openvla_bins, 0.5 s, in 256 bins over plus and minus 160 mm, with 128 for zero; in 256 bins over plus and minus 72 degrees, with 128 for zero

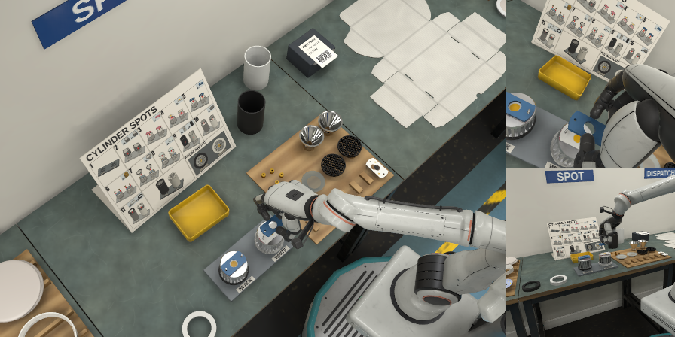R 53 153 1524, -16 54 83, -67 -68 31, 16, tips 24 41 155, 25 91 156, 9 63 90, -14 61 80, -32 60 73. Base. Camera 1566, 4 -45 -89

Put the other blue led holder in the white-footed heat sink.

127 132 138 127 127 127 0 128 128 128 128 128 128 128 128 128 128 128 128 128 128 128 128 128 128
